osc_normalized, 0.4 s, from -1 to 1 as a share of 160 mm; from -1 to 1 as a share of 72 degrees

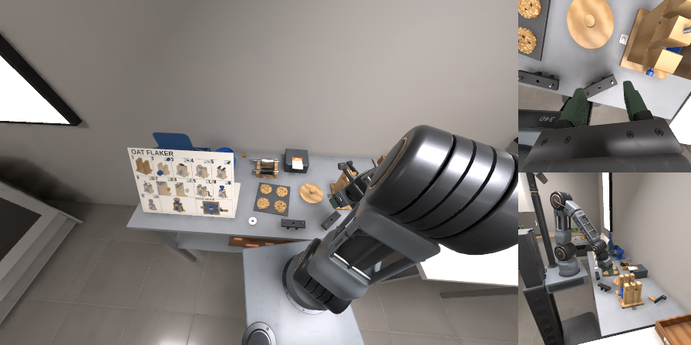R 297 -189 159, 27 -1 -96, 27 -96 8, 56. Base. Head -7 52. Camera 14 158 738, 61 -7 -79, -12 -99 0

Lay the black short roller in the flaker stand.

[0.292, 0.467, 0.112, -0.065, 0.021, 0.232, -0.20, 0.000, 0.000, 0.000, 0.000, 0.000]
